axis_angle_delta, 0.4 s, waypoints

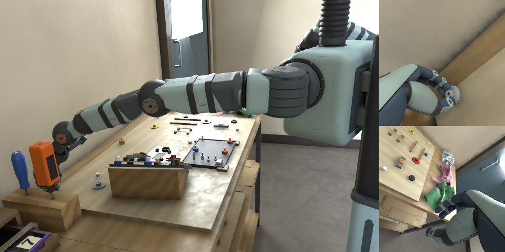R 374 -407 202, 0 0 -100, 100 1 0, 27, tips 12 19 104, 20 60 106, 5 59 106, -8 34 55. L 656 517 31, -5 -3 -100, -83 -56 6, 12, tips 13 -28 104, 20 -52 105, 6 -53 104, -9 -34 55. Base. Camera -259 858 527, 65 -68 -35, -74 -68 -6

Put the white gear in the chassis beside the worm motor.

right position: 0.0 0.0 0.0; gripper: 2.7; thumb: 0.0 0.0 0.0; middle: 0.0 0.0 0.0; ring: 0.0 0.0 0.0
left position: -0.5 -0.2 -0.1; gripper: 1.1; thumb: 0.0 0.0 0.0; index: 0.0 -0.1 0.1; middle: 0.0 0.0 0.0; ring: 0.0 0.0 0.0
base: 0.0 0.0 0.0
